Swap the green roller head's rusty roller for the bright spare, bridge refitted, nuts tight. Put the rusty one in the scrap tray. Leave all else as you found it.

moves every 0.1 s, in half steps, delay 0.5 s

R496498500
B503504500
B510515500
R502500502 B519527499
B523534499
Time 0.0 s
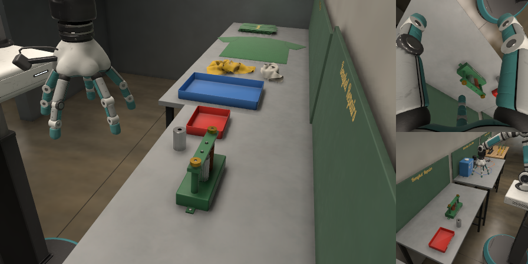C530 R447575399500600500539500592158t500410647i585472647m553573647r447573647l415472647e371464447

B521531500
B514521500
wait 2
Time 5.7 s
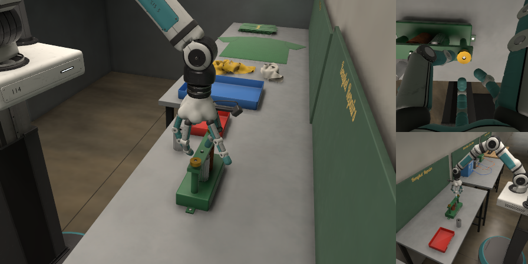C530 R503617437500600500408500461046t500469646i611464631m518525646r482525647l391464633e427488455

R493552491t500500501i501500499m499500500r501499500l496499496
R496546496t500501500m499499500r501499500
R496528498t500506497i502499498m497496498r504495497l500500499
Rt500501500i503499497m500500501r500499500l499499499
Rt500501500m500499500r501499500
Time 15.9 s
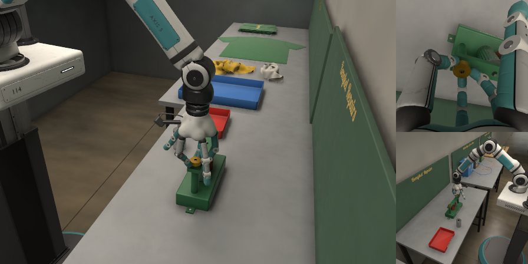C530 R503628436500600499573500568026t500479646i598468641m511517646r488517646l411471645e432494454

R496496496500396500500t500501500i501500500m499499500r501499500
R496496498500420500500t500499500m501500500r500501500
R498498498500500500500m501500500
R498498498500572500500t500499499m501500499r500501499
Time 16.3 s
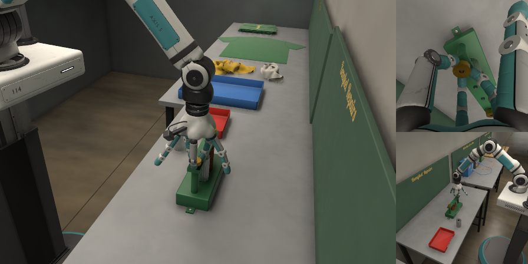C530 R503628436500600500513500599026t500479646i598468641m511517646r488517646l411471645e432494453

R498498498500602500500i499500501m501501499
R498498498498606500500t500497500i500500501m502503500r498501500
R498498498498606500500t500498500r498501500
R498498500500606500500t500499500m501502500
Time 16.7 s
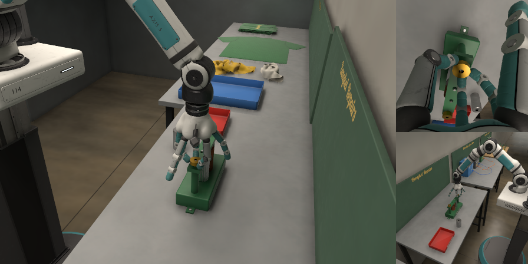C530 R503628436500600500445500583029t500477646i598468641m511519647r486518647l411471645e432494453

R496498500500604500500i501500499l498500499
R496498498500604500500t500499501i506498496m501501500r499501500l488496494
R498498500500606498500i511496491l487496492
R498498500500606498500i511497492l487496492
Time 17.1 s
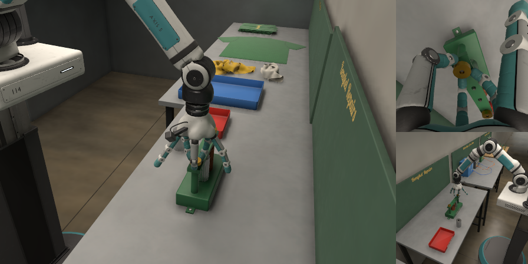C530 R503628436500600499516501599033t500475646i599468641m514520646r486521647l411471645e432494453

R496498500500604500500t500499500i507498494m501500500l488496491
R496498498500604500500i510497491l490497492
R498498498500606500500l492498494
R498498500500606500500i506498495
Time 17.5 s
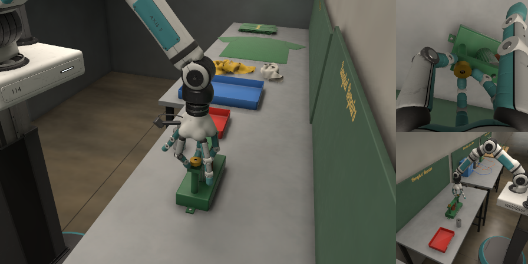C530 R503628436500600500582500558036t500474646i598468641m515522646r484521647l404469642e432494453

R496498500500604500500
R496498500500604500500
R496498498500606500500
R498498498500606500500
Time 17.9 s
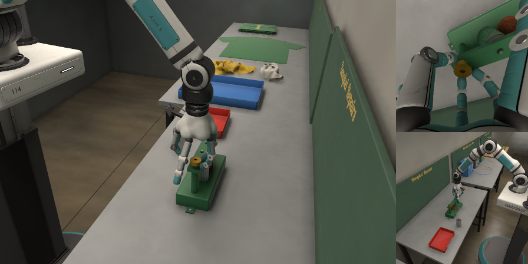C530 R503628436500600500598500482038t500473646i609465633m515522646r484522647l391465632e432494453

R498498498500604498500
R498498500500604498500
R496496500500606500500
R496498500500606500500
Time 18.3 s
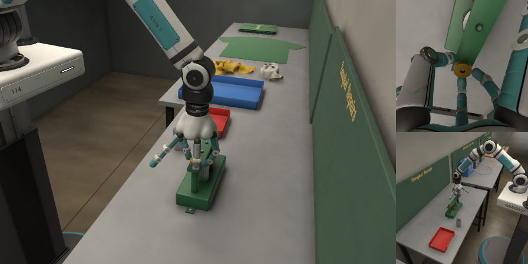C530 R503628436500600500556500417038t500473646i613463629m516522646r484522647l387464629e432494453

R498498498500604500500t500502500m499498500r502498500
R498498498500604500500t500504500m497496500r503496500
R498498500498598500500t500504500r503496500
R496498500498560500500t500504500m497496500r503495500
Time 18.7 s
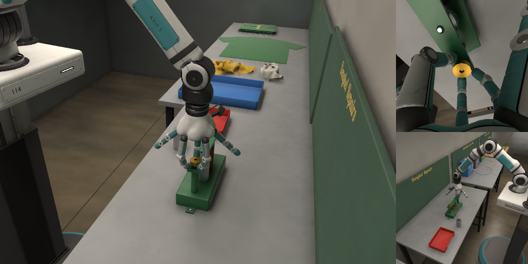C530 R503628436500600500480500402038t500473646i613463629m516522646r484522647l387464630e432494453

R496498500500522500500t500499500m497496500r503495500
Rt500499500m497496500r501499500
Rt500504498m498498498r502497498
R498498498500492500500t500511496i497501502m496496497r504494496l503501503
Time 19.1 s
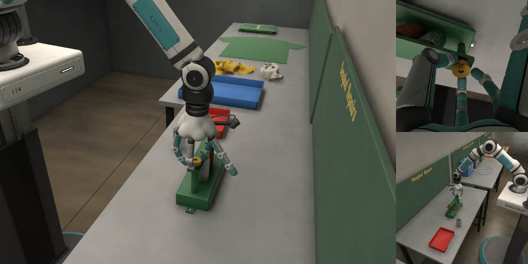C530 R503628436500600500416500446032t500476646i613463629m514520647r486519647l387464630e432494453

R498498500500454500500t500512495i494502506m496495496r505493495l506501505
R498498500500416500500i494502505
R496496498500398500500i494502505m496493496r506492495l506502505
R496496498502394500500t500512494i494502505m495491495r507491494l506502505
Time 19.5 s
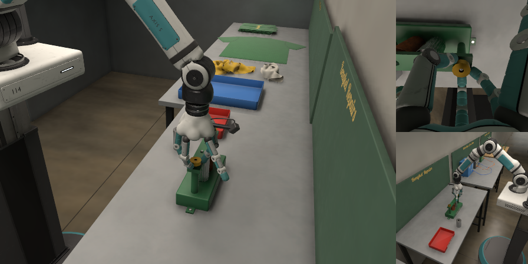C530 R502628436500600500408499462029t500475647i613463629m512516647r487517648l387464630e432494453

R496498500502394500500t500513493i494502505m495490494r508490494l506502505
R496496500500396500500i494502504l506502505
R496496500500396500500t500513494i495501503m494491495l504501503
R496496500502394500500
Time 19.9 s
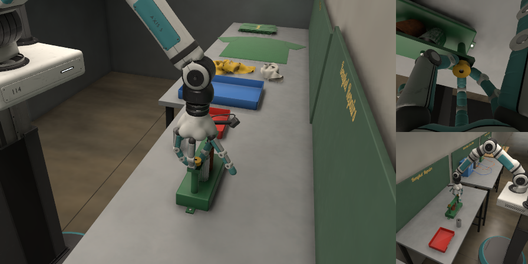C530 R503628436499600499432499427027t500478646i607465634m512517646r487517647l393465634e432494454

R496496498502394500500t500512494i495501503
R496496498500394500500
R496496500500396500500
R496496500500396500500
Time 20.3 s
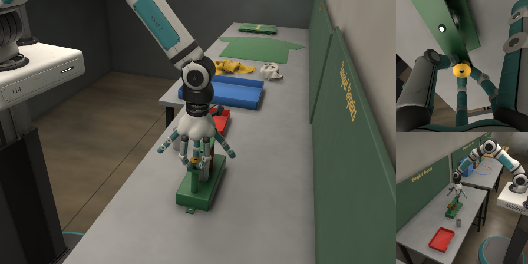C530 R503628436500600499504499400026t500478646i600468640m512517646r488517646l399467639e432494454

R494498498500394500500
R494496498500394500500
R494496498500396502500
R494498498500396502500i499501500m493489494
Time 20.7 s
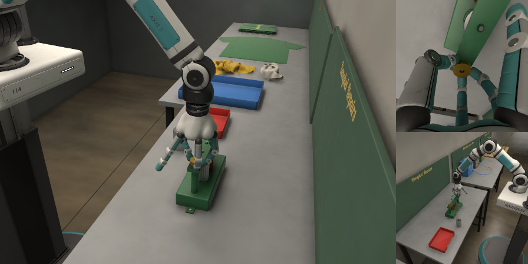C530 R503628436500600500575500434026t500478646i595469643m512517646r488517647l400467640e432494453

R494498498502394500500
R494496498502394500500i498501501
R494496498500394500500i497501501m494489494
R496498498498394500500
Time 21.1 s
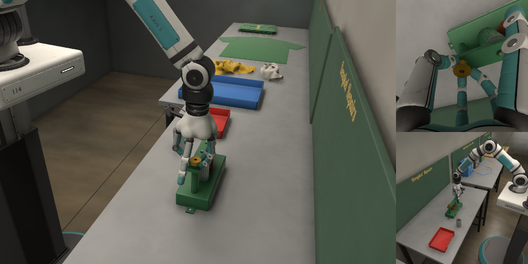C530 R503628436500600499600500497026t500479646i594469643m512517647r488517647l400467640e432493454

R496498498500396500500
R496496498500396500500i498501501
R496496496500394500500t500509495i499500501m496491495r507491495
R496496496500394500500t500503498i500500501m498497498r503497498
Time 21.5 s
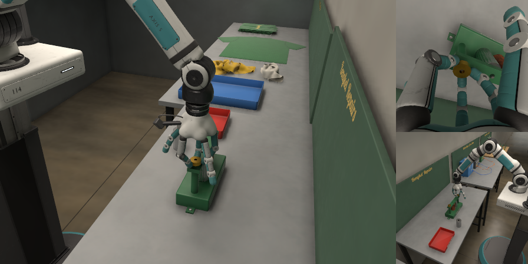C530 R503628436500600500565500576026t500479646i593470644m512518646r487517647l400467640e432494453

R496496498500400500500t500499500i501500500m501500500r500501500
R496498498500466500500m501500500
R496498498498550500500i500500499m501500500r500501500
R498498498498596500500t500499500m501501500
